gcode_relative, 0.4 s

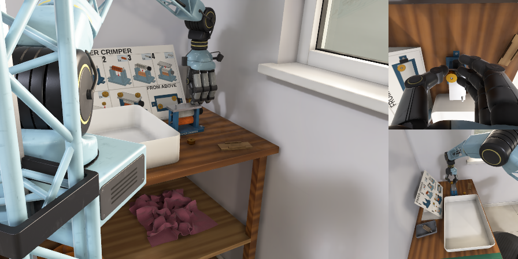R 907 47 119, 2 -1 -100, -66 -75 0, 20, tips 0 -23 176, 30 20 177, 0 20 178, -30 20 177. Camera -386 -410 522, 88 32 -36, 35 -93 4

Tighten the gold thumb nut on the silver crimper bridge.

G91 G1 X-1.6 Y10.1 Z0.1 A0.1 B0.3 C-10.1 S38.3
M100 (thumb) 0.0 -4.8 0.5
M100 (index) 0.0 4.4 0.7
M100 (middle) 0.0 8.0 -0.5
M100 (ring) 0.0 6.1 0.3
